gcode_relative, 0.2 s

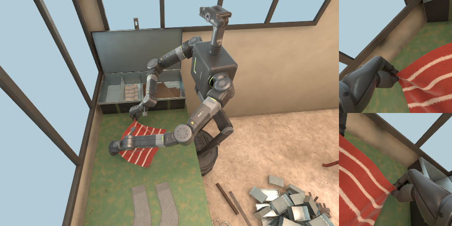R 517 6 890, 10 2 -99, 94 -32 9, 0, tips 15 42 124, 22 51 126, 6 48 126, -13 47 122, -28 49 109. L 654 224 888, 5 -9 -99, -88 47 -9, 0, tips 14 -47 123, 23 -53 126, 3 -48 126, -12 -47 122, -27 -49 110. Base. Camera 470 848 1933, -15 -62 -77, -97 24 0

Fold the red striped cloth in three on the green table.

T1 G91 G1 X2.9 Y-5.7 Z-7.5 A-0.4 B-0.4 C-0.8 S0.0
T2 G91 G1 X5.4 Y-0.5 Z-6.7 A0.1 B-0.4 C0.5 S0.0
